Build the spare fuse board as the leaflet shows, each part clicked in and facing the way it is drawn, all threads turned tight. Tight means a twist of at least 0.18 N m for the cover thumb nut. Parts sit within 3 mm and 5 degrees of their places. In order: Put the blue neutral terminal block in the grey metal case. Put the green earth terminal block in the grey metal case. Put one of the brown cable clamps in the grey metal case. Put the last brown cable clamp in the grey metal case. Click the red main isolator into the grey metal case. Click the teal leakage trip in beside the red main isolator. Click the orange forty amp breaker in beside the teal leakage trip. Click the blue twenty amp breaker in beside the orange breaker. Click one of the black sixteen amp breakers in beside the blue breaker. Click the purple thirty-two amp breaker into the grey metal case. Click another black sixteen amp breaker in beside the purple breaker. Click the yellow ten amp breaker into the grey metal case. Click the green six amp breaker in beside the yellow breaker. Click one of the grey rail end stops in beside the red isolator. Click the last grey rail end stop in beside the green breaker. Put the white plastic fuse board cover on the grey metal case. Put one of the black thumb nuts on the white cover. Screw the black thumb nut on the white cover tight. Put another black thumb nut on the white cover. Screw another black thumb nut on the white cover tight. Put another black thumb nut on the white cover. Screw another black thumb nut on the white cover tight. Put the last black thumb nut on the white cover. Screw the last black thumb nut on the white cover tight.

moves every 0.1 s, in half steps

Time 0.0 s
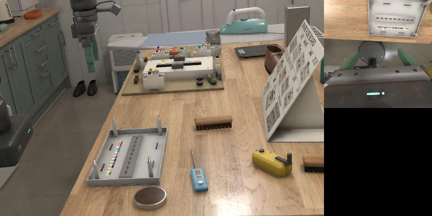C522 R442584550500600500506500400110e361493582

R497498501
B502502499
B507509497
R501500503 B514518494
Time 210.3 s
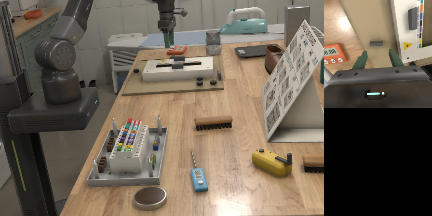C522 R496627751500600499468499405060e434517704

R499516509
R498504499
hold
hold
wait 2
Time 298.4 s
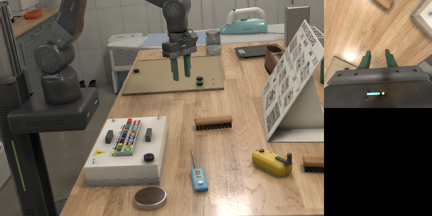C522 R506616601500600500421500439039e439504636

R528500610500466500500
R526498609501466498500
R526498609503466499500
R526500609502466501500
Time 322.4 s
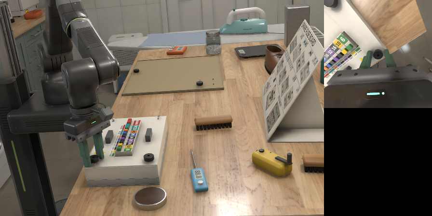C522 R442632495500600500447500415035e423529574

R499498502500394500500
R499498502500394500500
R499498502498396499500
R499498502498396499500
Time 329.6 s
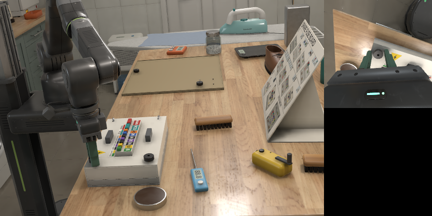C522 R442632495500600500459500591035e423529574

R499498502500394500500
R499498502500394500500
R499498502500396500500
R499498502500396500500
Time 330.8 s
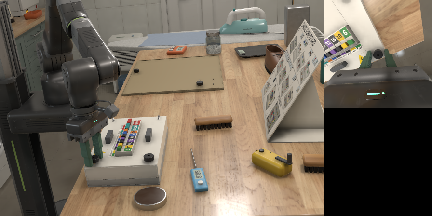C522 R443632495500600500464500407035e423529574

R499498502500394500500
R499498502500394500500
R499498502500396500500
R499498502500396500500
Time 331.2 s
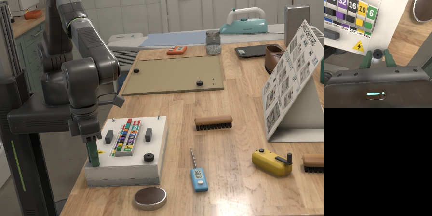C522 R443632495500600500541500409035e423529574

R499498502498394499500
R498498503498394499500
R498498503500394500500
R499498502500394500500
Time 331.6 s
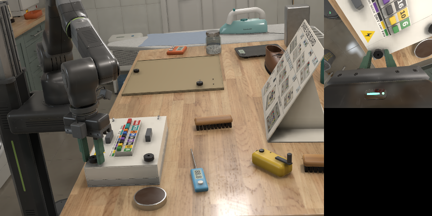C522 R442632495500600500593500464035e423529574

R499498502500396500500
R499498502500420500500
R501498503500460500500
hold
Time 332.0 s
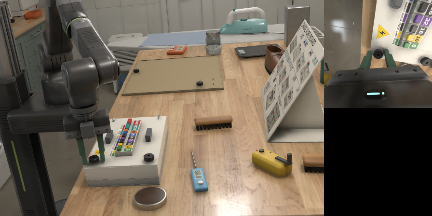C522 R443632495500600500598500520035e423529574

hold
R499498502500500500494
hold
hold
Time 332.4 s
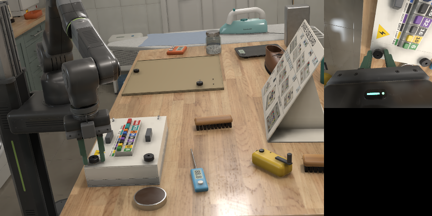C522 R443632495500600501598500521029e423529574

R499498502498500499494
hold
R499498502500500500494
R499498502500524500500
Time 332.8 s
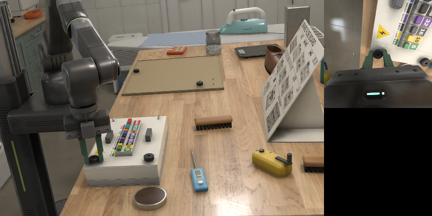C522 R443632495500600500598500521026e423529574

R499498502500566500500
R499498502500594500500
R499498502500604500500
R499498502500606500500
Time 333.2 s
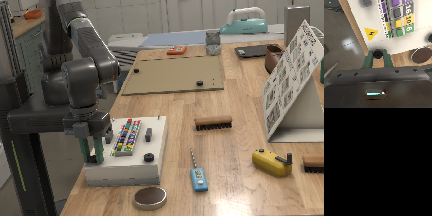C522 R443632495500600500592500461026e423529574

R499498502500606500500
R499498502500606500500
R499498502500606500500
R499496502500604500500
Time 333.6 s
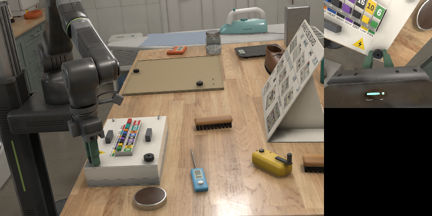C522 R442632495500600500537500407026e423529574

R499496502500604500500
R499496502500606500500
R499496502500606500500
R499496502500606500500
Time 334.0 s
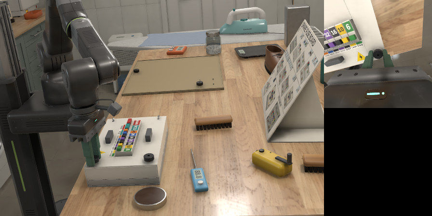C522 R442632495500600500461500408026e423529574

R499496502500606500500
R499496502500606500500
R499496502500606500500
R499496502500606500500
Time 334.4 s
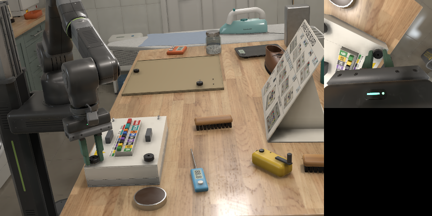C522 R443632495500600500407500463026e423529574

R499496502500604500500
R499496502500604500500
R499496502500606500500
R499496502500606500500
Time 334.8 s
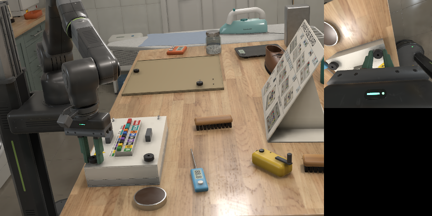C522 R443632495500600500408500539026e423529574

R499496502500606500500
R499496502500606500500
R499496502500606500500
R499496502500606500500
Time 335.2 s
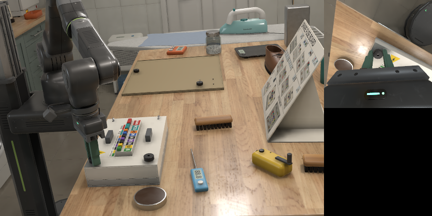C522 R443632495500600500463500593026e423529574

R499496502500606500500
R499496502500604500500
R499496502500604500500
R499496502500582500500
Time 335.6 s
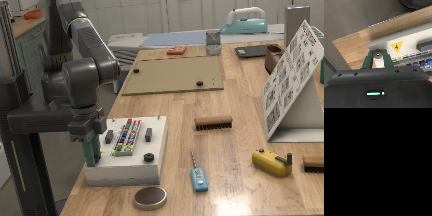C522 R443632495500600500539500592026e423529574

R499496502500542500500
hold
hold
R499496502500500500510
R499496502500500500509
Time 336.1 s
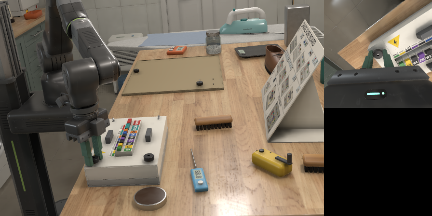C522 R443632495500600500555500583026e423529574

hold
hold
R498498503500492500500
R498498503500456500500
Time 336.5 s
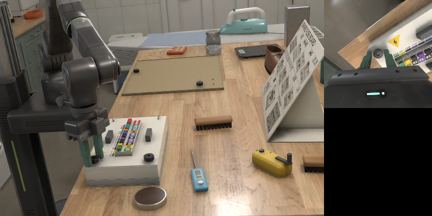C522 R443632495500600500553500585035e423529574

R499498502500416500500
R499500502500398500500
R499500502500396500500
R498498503500394500500
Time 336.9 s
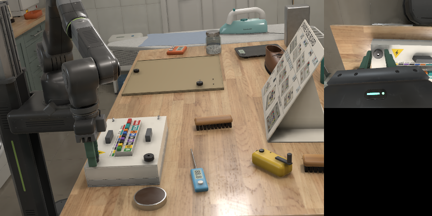C522 R443632495500600500488500599035e423529574

R499498502500394500500
R499498502500394500500
R499498502500396500500
R499498502500396500500
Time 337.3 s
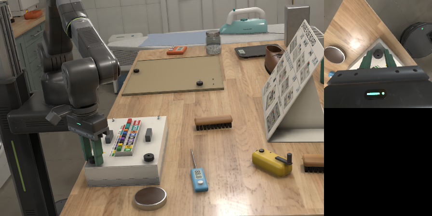C522 R443632495500600500421500561035e423529574

R499498502500394500500
R498498503500394500500
R498498503500394500500
R499498502500394500500
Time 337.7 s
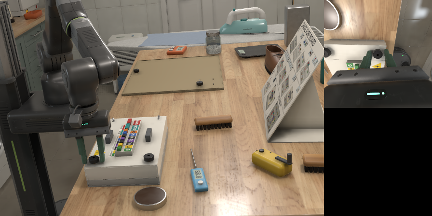C522 R442632495500600500401500487035e423529574

R501498503500396500500
R501498503500396500500
R499498502500394500500
R499498502500394500500
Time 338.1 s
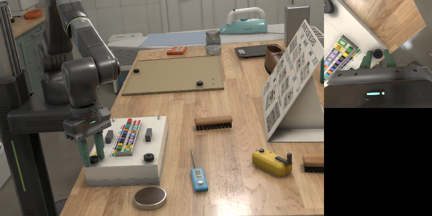C522 R443632495500600500439500421035e423529574

R499498502500394500500
R499498502500394500500
R499498502500396500500
R499498502498396499500
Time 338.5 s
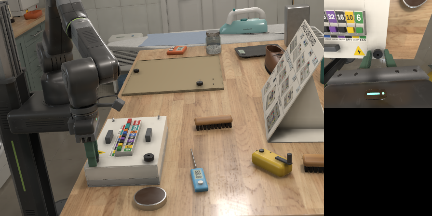C522 R443632495500600501512501401035e423529574

R499498502498394499500
R498498503500394500500
R499498502500394500500
R499498502500394500500
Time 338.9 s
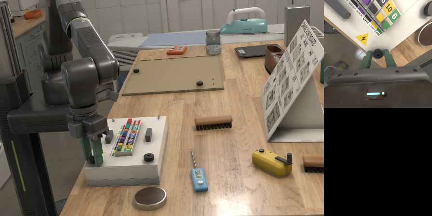C522 R443632495500600500579500439035e423529574

R499498502500396500500
R499498502498396499500
R501498503498402499500
R498498503500438500500
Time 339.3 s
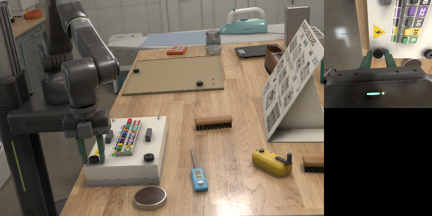C522 R443632495500600500599500510035e423529574

R499498502500476500500
hold
R499498502500500500494
hold
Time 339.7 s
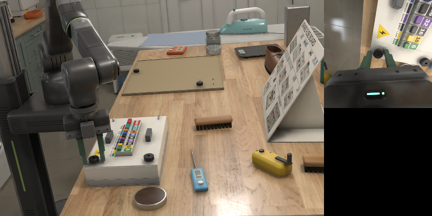C522 R443632495500600500598500521035e423529574

hold
R499498502500502500494
hold
R498498503500500500494
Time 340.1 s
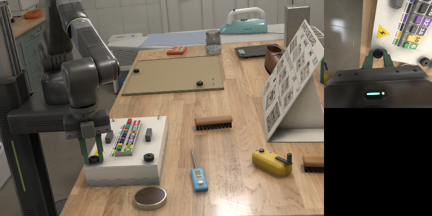C522 R443632495500600500598500520026e423529574

hold
hold
R499498502500546500500
R499498502500590500500
R499498502500606500500
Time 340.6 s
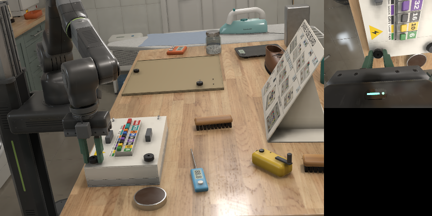C522 R443632495500600500598500478026e423529574

R499498502500608500500
R499498502500610500500
R499498502500610500500
R499498502500608500500
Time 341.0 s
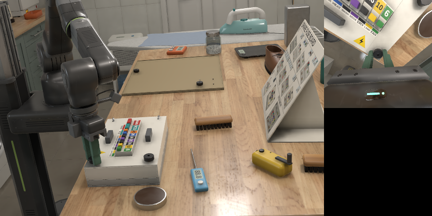C522 R442632495500600500551500414026e422529574

R499498502500608500500
R499498502500608500500
R499498502500608500500
R499498502500610500500
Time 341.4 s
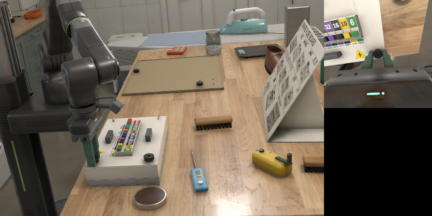C522 R442632495500600500474500403026e422529574

R499498502500610500500
R499498502500608500500
R499498502500608500500
R500498500500610500500
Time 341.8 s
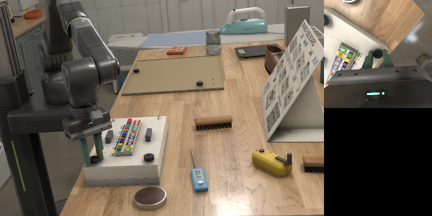C522 R442632495500600500412500452026e423529574

R500498500500610500500
R500498500500608500500
R499498502500608500500
R499498502500610500500
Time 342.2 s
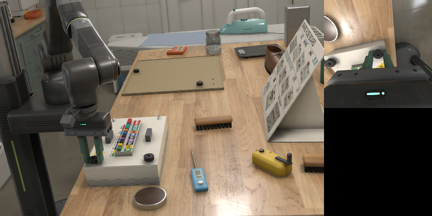C522 R443632495500600500405500531025e423529574

R499498502500604500500
R499498502500566500500
hold
R499498502498506499494
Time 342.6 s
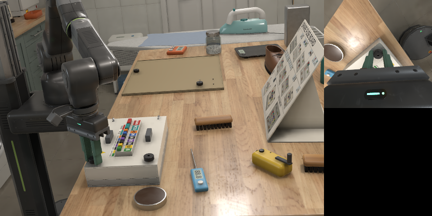C522 R442632495500600500423499564024e423529574

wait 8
R501500503
hold
hold
R501500503500534500500
